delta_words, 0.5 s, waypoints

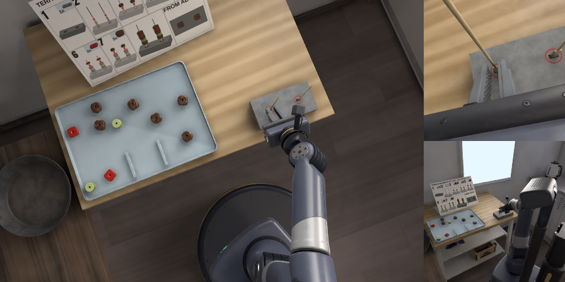R 161 976 201, -24 71 66, 94 0 34, 13. Base. Camera 1869, -1 99 12, 100 1 0

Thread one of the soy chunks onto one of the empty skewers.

R left 31 up 43 near 40 tipaway 0 open 31 B500500500
